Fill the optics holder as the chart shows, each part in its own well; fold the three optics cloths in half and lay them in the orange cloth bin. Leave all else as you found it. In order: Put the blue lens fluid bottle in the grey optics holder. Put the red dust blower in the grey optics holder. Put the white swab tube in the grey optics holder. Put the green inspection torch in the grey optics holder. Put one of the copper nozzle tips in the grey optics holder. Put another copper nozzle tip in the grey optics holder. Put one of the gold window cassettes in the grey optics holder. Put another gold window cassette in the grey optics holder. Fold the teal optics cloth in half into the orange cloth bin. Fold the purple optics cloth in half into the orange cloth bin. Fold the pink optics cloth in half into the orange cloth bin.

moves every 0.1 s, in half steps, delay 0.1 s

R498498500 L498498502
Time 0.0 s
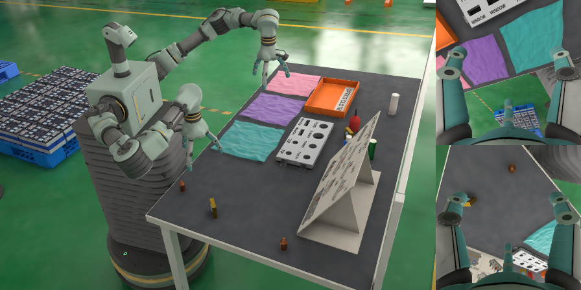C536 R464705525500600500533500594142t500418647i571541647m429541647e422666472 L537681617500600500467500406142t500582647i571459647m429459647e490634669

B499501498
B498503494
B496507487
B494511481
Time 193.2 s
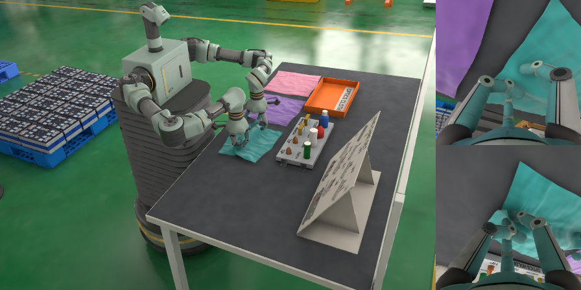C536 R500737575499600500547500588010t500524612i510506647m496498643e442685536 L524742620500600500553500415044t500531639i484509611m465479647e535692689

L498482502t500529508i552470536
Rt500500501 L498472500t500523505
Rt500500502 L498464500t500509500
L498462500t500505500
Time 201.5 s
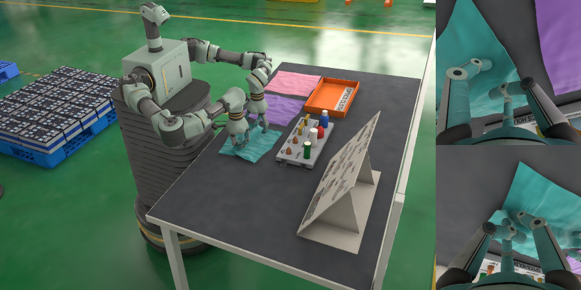C536 R500737575499600500547500588010t500524612i510506647m496498643e442685536 L525743620500600500547500588055t500475611i535479646m465479646e534695688

hold
hold
R500496504t500500498
R502496506
R504496510
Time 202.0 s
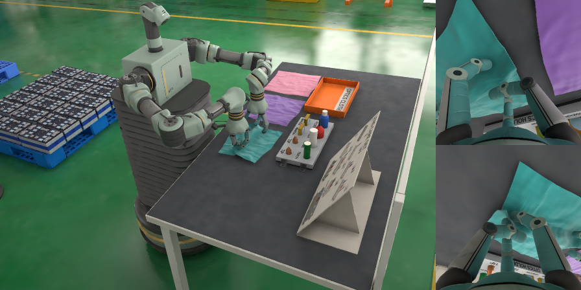C536 R500737575499600500547500588010t500523613i510506647m496498643e443685536 L524743620500600500547500588055t500475611i535479646m465479646e534695688

R504498512
R504498512
R504498512t500500501
R504498510
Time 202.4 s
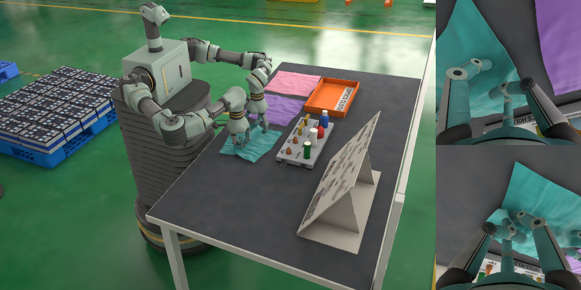C536 R501737576499600500547500588010t500523612i510506647m496498643e444685537 L524743620500600500547500588055t500475611i535479646m465479646e534695688

R502498508t500500502
Rt500500502
hold
Rt500500498
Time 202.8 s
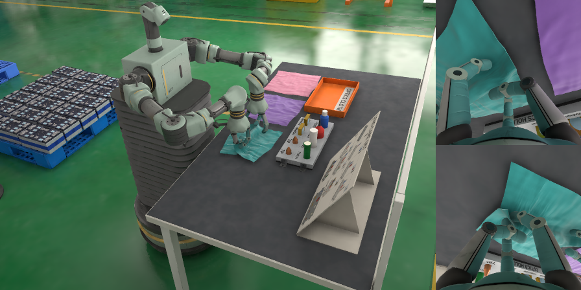C536 R502737577499600500547500588010t500523614i510506647m496498642e444685537 L524743620500600500547500588055t500475611i535479646m465479646e534695688

hold
Li499501500m501501500
Li494504502m506504502
hold
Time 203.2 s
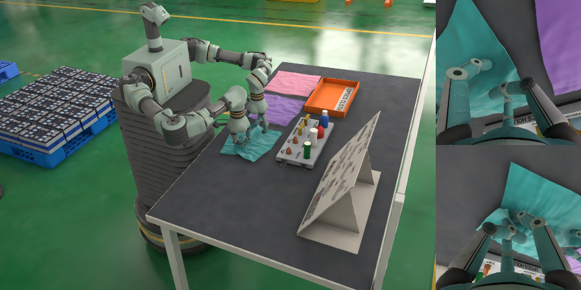C536 R502737577499600500547500588010t500523612i510506647m496498643e444685537 L524743620500600500547500588055t500475611i535480647m465480647e534695688

Rt500500501 Li494504502m506504502
Li494503502m506503502
Rt500500502 Li493504502m507503502
Li492504501m508504501
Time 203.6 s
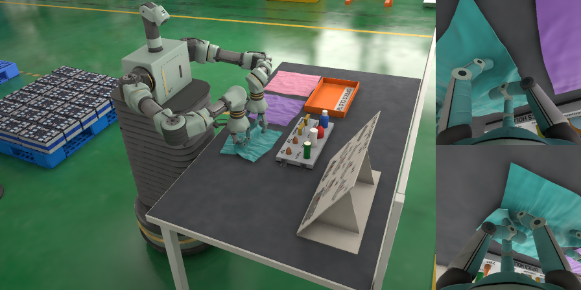C536 R501737577500600500547500588010t500524613i510506647m496498643e444685537 L524742620500600500547501588051t500475611i534481650m468482650e534695688

Li490505500m510505500
Rt500500498 Li488506499m511506499
Lm512506499
L502510504i488506498m512506498
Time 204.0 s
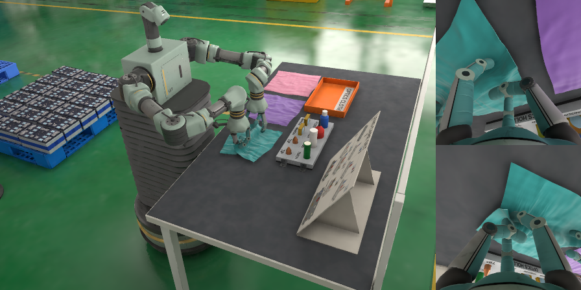C536 R501737577500600500547500588010t500524612i510506647m496498643e444685537 L524742620499600500547501588044t500475611i532482651m475487651e534695688

Li488507498m512506497
Li488507498m512506497
Rt500500501 Lm511506497
Lm509505497
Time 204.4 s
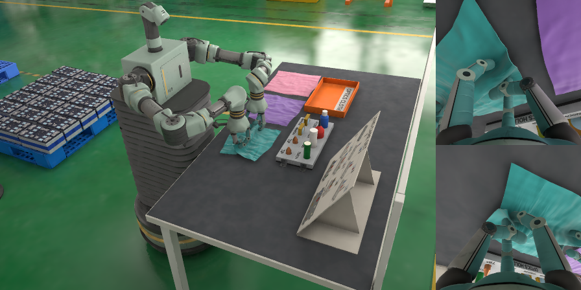C536 R501737577500600500547500588010t500524612i510506647m496498643e445685537 L524742620498600500547501588034t500475611i531482651m489493648e534695688

Rt500500502 Lm506504498
hold
hold
Rt500500499
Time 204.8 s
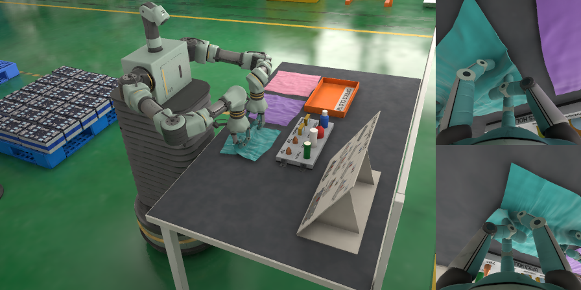C536 R501737577500600500547500588010t500523614i510506647m496498643e445685537 L524742620498600500547501588029t500475611i531482651m494497646e534695688

Rt500500498
hold
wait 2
Rt500500501 L500498502500500500500
L502502502500500498500
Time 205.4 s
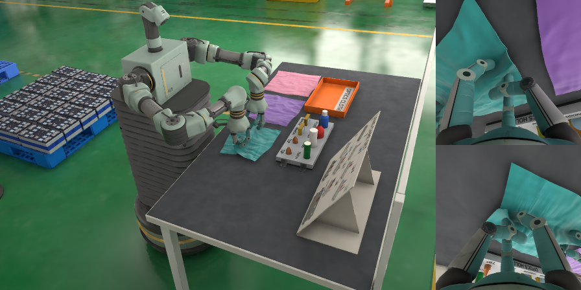C536 R501737577500600500547500588010t500524612i510506647m496498643e445685537 L524742620498600500547501588028t500475611i530483651m494497646e534695688

Rt500500502 L504504502500500494500i488507498
L504504502i489506498e502492502
R498496502
Rt500500498 Li488507498
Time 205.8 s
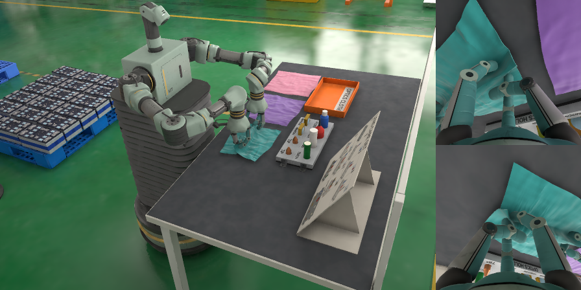C536 R501737577500600500547500588010t500523614i510506647m496498643e445685537 L524742620499600500547500588024t500475611i525486651m494497646e535694688

L504506504i488507497
Li488507497
Li487507497
Li488507497
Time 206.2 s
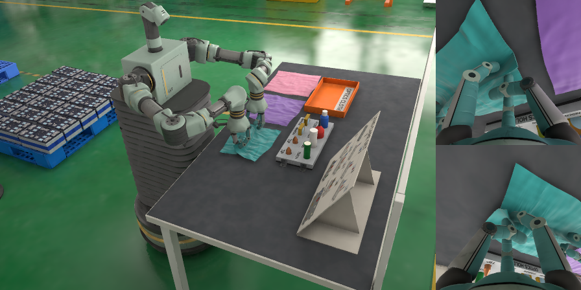C536 R501737577500600500547500588010t500524612i510506647m496498643e445685537 L524742620499600500547500588022t500475611i522487651m494497646e535694688

Rt500500501 Li488507496
Li488507496
Rt500500502 Li488507496
Li489506496
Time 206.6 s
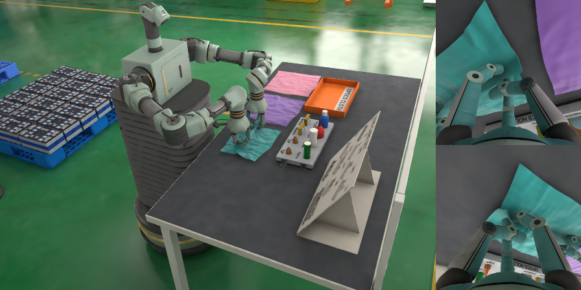C536 R502737577499600500547500588010t500524613i510506647m496498643e445685537 L524742620499600500547500588016t500475611i514492648m494497646e535694688

Li492505497
Rt500500498 Li492505496
hold
Lt500500498
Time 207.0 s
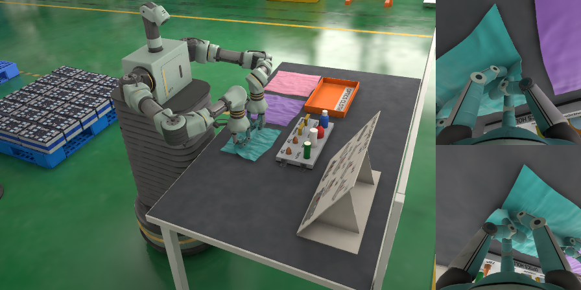C536 R502737577499600500547500588010t500524612i510506647m496498643e445685537 L524743620500600500547500588013t500475611i509495647m493498646e535694688

Lt500500496
Lt500500497
Rt500500501
hold
Rt500500502 Lt500500501
hold
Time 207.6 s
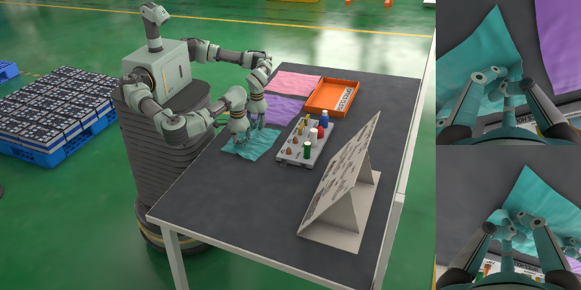C536 R502737577499600500547500588010t500524612i510506647m496498643e445685537 L524743620500600500547500588013t500475608i509495647m493498646e535694688

Lt500500502
Rt500500498
Lt500500498
hold
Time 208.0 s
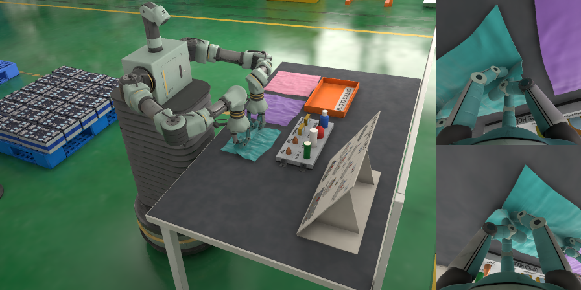C536 R502737577499600500547500588010t500524612i510506647m496498643e445685537 L524743620500600500547500588013t500475608i509495647m493498646e535694688

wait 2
Rt500500501
Lt500500501
Rt500500502
Lt500500502
Lt500500502
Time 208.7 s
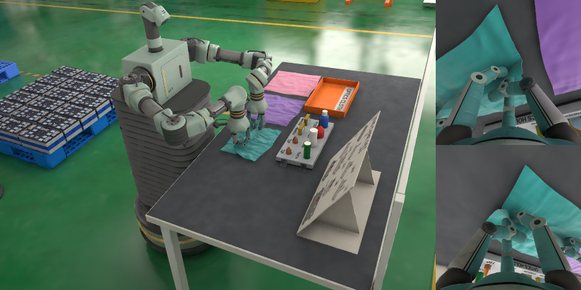C536 R502737577499600500547500588010t500524614i510506647m496498643e445685537 L524743620500600500547500588013t500475608i509495647m493498646e535694688

Rt500500499
R498494502t500500498 L500494502t500500498
R498488502 L500488502
R498482502 L498480502
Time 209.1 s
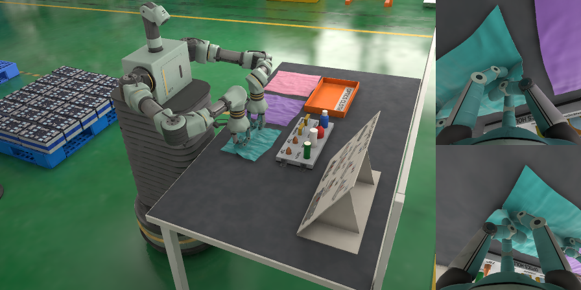C536 R502737577499600500547500588010t500524612i510506647m496498643e445685537 L525742620500600500547500588012t500475608i508495647m493498646e535694689

R498476502 L498472500
R498470500 L498464500
R498466500t500500501 L498458500t500500501
R498464500t500500502 L498456502
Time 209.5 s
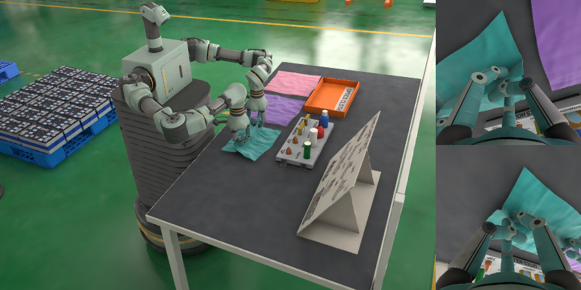C536 R502733577499600500547500588010t500524612i510506647m496498643e445682537 L525738620500600500547500588012t500475607i508495646m493499646e535690688

R498462502 L498456502t500500502
R498460502 L498454502t500500502
R498460502t500500499 L498454502
R500460502500502498500t500500498 L498454500t500500498
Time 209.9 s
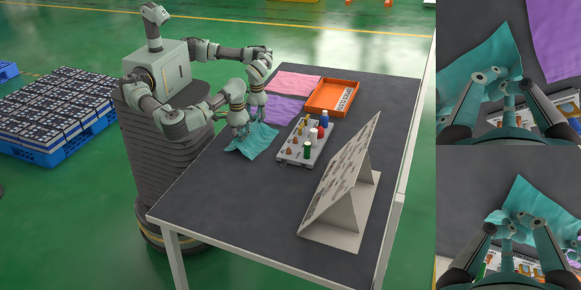C536 R501727577499600500547500588010t500524613i510506647m496498643e445678537 L525731620500600500547500588012t500475610i508495646m493499646e536686688

R500460502 L498456500
R498460502 L498456500
R498460502500500500500 L498454502
R498462502 L498454502
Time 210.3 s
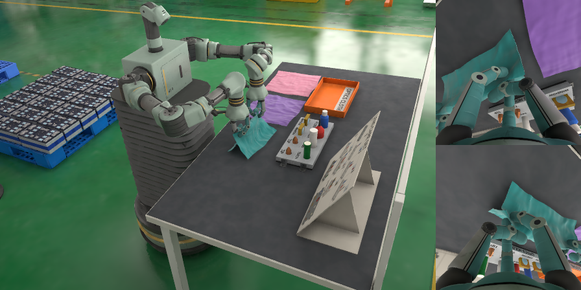C536 R502721577500600500547500588010t500524612i510506647m496498643e445674537 L525724620500600500547500588012t500475607i508496646m493499646e536681687

R498462502t500500501 L498454502498500500500t500500501
R498460502t500500502 L498456502
R498460502 L498454502t500500502
R498460502 L498454502t500500502
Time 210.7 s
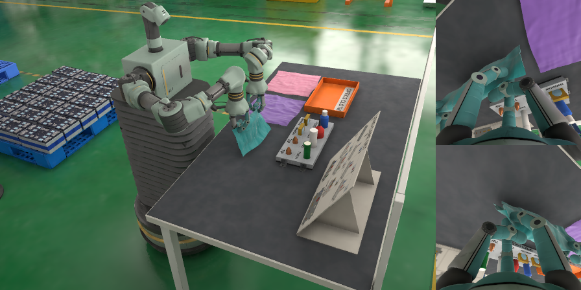C536 R502716577500600500547500588010t500524613i510506647m496498643e445670538 L525718620500600500547500588012t500475608i508496646m493499646e536676687

R498464502t500500499 L498454500
R498468502t500500498 L496458500t500500498
R498470500 L498464500
R498476500 L498470502
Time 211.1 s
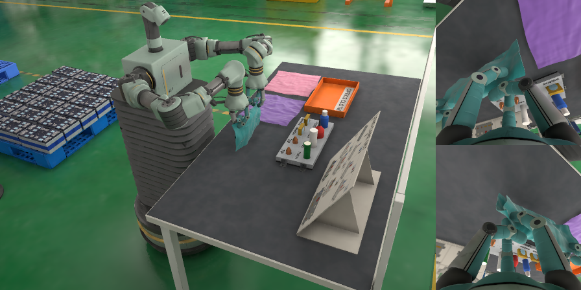C536 R502711577500600500547500588010t500524612i510506647m496498643e445667538 L524711620500600500547500588012t500475608i508496646m493499646e536671687

R498480502 L498476502
R500484502t500500501 L498482502
L498488502t500500501
Rt500500502
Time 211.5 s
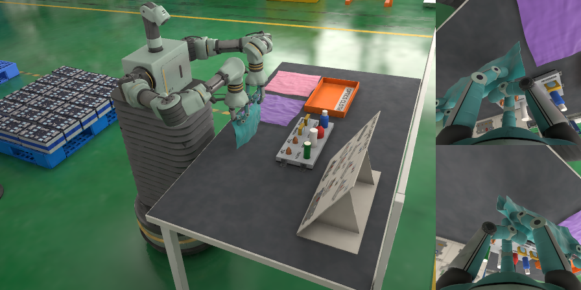C536 R502708577500600500547500588010t500524612i510506647m496498643e445665539 L524708620500600499547500588012t500475607i508496646m493499646e535669686

R498496502 L498496502t500500502
Lt500500502
Rt500500498
Lt500500498
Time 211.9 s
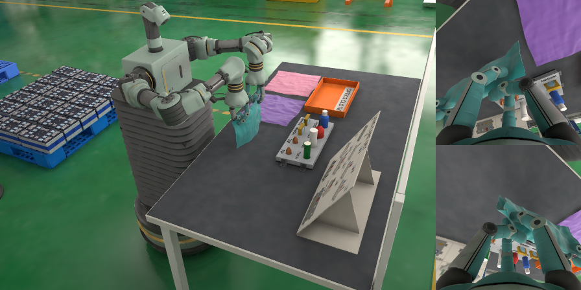C536 R502708577500600500547500588010t500524613i510506647m496498643e445665539 L524708620500600500547500588012t500475610i508496646m493499646e535669686

hold
hold
hold
Rt500499501
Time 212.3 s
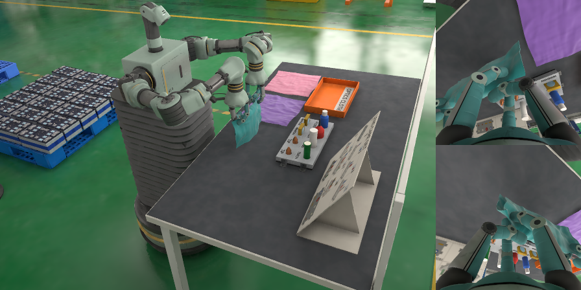C536 R502708577500600500547500588010t500524612i510506647m496498643e445665539 L524708620500600500547500588012t500475607i508496646m493499646e535669686

Lt500500501
Rt500500502
Rt500500502 Lt500500502
Lt500500502
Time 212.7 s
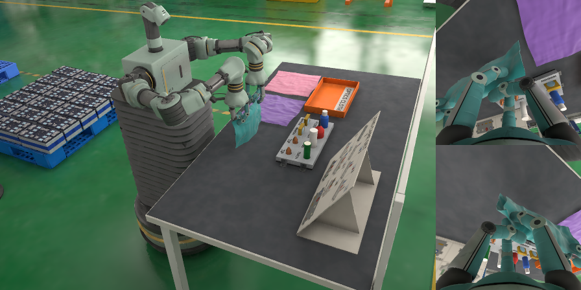C536 R502708577500600500547500588010t500523614i510506647m496498643e445665539 L524708620500600500547500588012t500474608i508496646m493499646e535669686

Rt500500498
Rt500500497 Lt500500498
hold
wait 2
Rt500500501 B500505500
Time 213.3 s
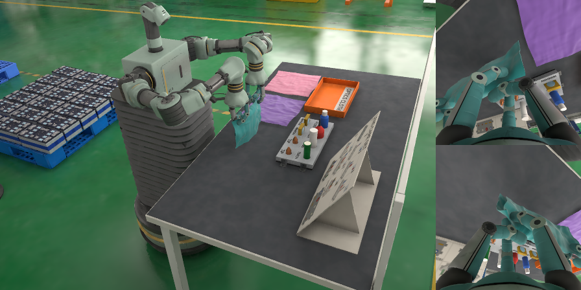C536 R502708577500600500547500588010t500523611i510506647m496498643e445665539 L524708620500600500547500588012t500474607i508496646m493499646e535669686

Lt500500501 B501514501
Rt500500502 B502524501
Rt500500502 Lt500500502 B503533501
Lt500500502 B503542502
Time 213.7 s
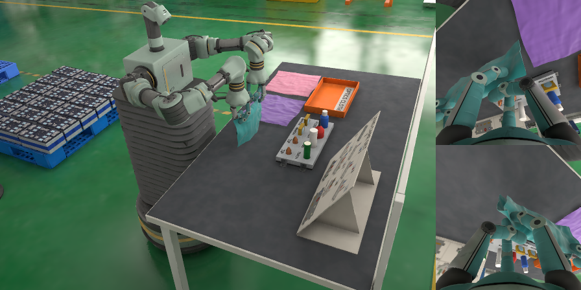C536 R505708583500600500547499588010t500523613i510506647m496498643e451665546 L528708625500600500547500588012t500474608i508496646m493499646e541669695

Rt500500499 B504551503
Rt500500498 Lt500500498 B504557503
Rt500500498 B504562502
B505566503
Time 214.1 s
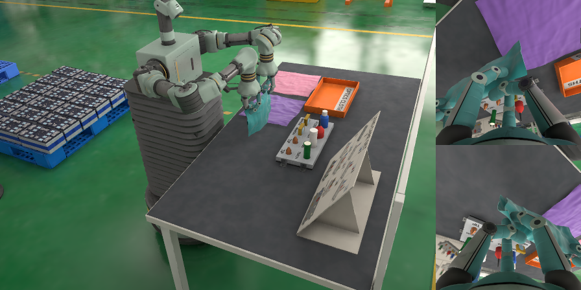C536 R519708602500600500546500589010t500523612i510506647m496498643e465665566 L541708645500600500546500589012t500474608i508496646m493499646e553669715

B505568503
Rt500500501 B505569503
Lt500500501 B505569503
Rt500500502 B505568503
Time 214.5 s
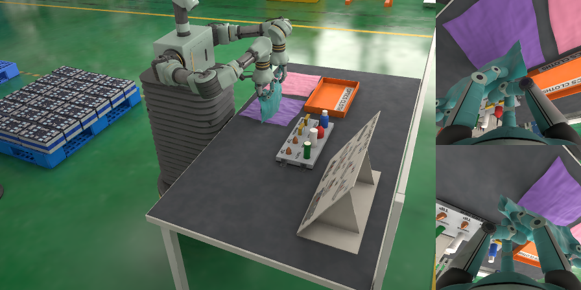C536 R534708624500600500546500589010t500523612i510506647m496498643e478665585 L556708667500600500546500589012t500474607i508496646m493499646e565669734

Rt500500502 Lt500500502 B504564503
Lt500500502 B504559503
Rt500500498 B504553503
Lt500500498 B504547502
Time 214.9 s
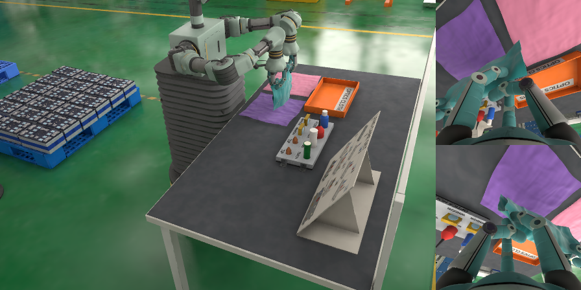C536 R551708652500600500545500589010t500523614i510506647m496498643e497665613 L573708695500600499545501589012t500474610i508496646m493499646e583669764

B503538502
B502529501
B501519501
Rt500500501 B501510500
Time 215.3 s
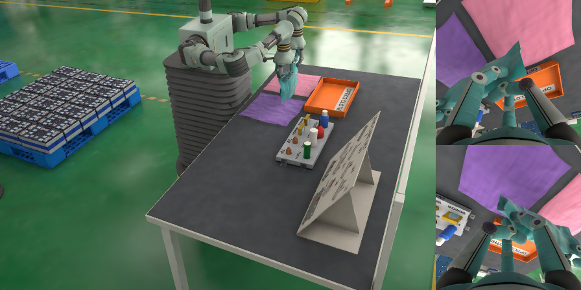C536 R560708665500600500544500590010t500523612i510506647m496498643e505665624 L581708708500600499544501590012t500474607i508496646m493499646e590669775

Lt500500501
Rt500500502
Rt500500502 Lt500500502
Lt500500502
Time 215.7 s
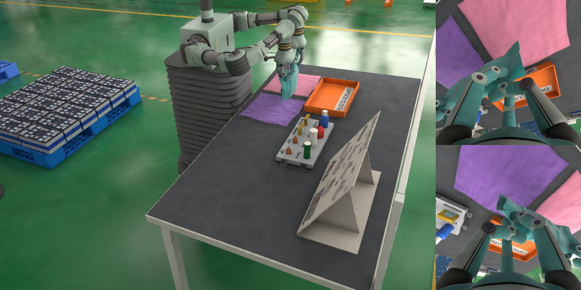C536 R560708665500600500545500590010t500523613i510506647m496498643e505665625 L582708708500600500544500590012t500474608i508496646m493499646e591669776

Rt500500498
Lt500500498
hold
hold
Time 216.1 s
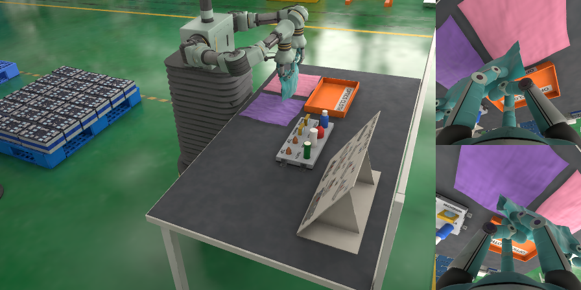C536 R560708666500600500544500590010t500523612i510506647m496498643e505665625 L582708709500600499544500590012t500474609i508496646m493499646e591669776

hold
Rt500500501
hold
Rt500500502 Lt500500501
Rt500500502 Lt500500502
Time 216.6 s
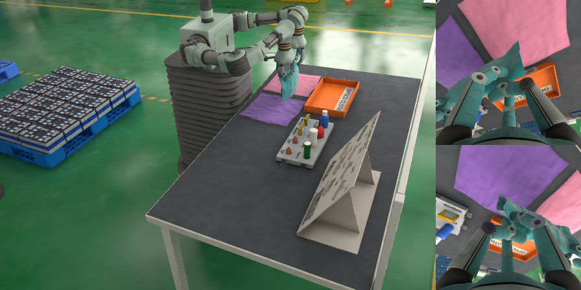C536 R560708666500600500544500590010t500523613i510506647m496498643e505665625 L582708709500600500544500590012t500474607i508496646m493499646e591669776

R500496502t500500501 L500496502
R508494502498500498500t500500498 L508494502498500498500
R520490502496500494500 L520492502498500494500t500500498
R534488504496502490500 L536488502496502490500
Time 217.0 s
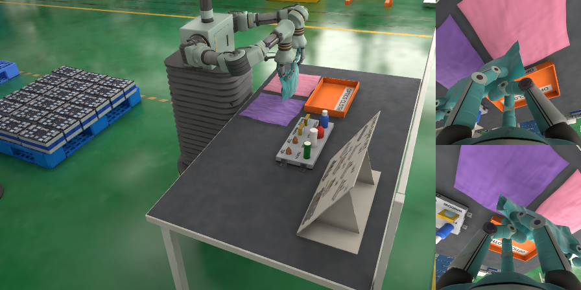C536 R561708666500600500544500590010t500523613i510506647m496498643e505664625 L582708709500600499544500590012t500474609i508496646m493499646e591669776

R548484504494502488500 L548482502494502488500
R560478507492502484500 L562478505492502486500
R570476507490502482500 L572474505490502482500
R576474507490502480500t500500501 L580474505490502480500t500500501
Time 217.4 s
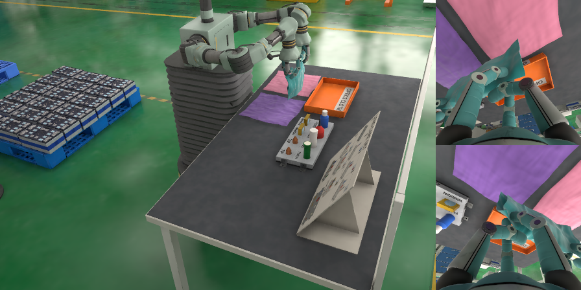C536 R571705666508600496545500589010t500523612i510506647m496498643e510662629 L592705709508600495545500589012t500474607i508496646m493499646e591666779

R580476503490504480500t500500502 L582476501490504480500
R580478497490504480500t500500502 L582478497490504480500t500500502
R580482491488502480500 L582482491490502480500t500500502
R580486485490502480500t500500498 L580484485492502482500
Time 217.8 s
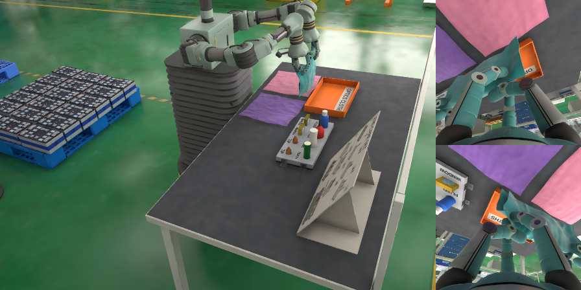C536 R584702666518598490547500588010t500523614i510506647m496498643e515660635 L606702708518598490547500588012t500474609i508496646m493499646e591664782

R578490477490500482500 L580488479492500482500t500500498
R578494471492500484500 L578494471492500484500
R576498467492500484500 L576498467492500484500t500501498
R574502465492500484500 L576502463492500484500
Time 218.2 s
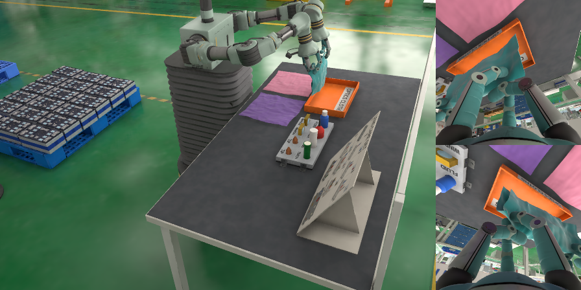C536 R597701661527595486547500588010t500523611i510506647m496498643e519660640 L619701704526595486547500588012t500474607i508496646m493499646e591664779

R572502463492500484500t500500501 L574502461492500484500
R572502461492500484500 L574502461492500484500
R572502461492500486500t500500502 L574502461492500484500t500500501e490506454
R572504461492500486500t500500502 L574502461492500484500t500499502
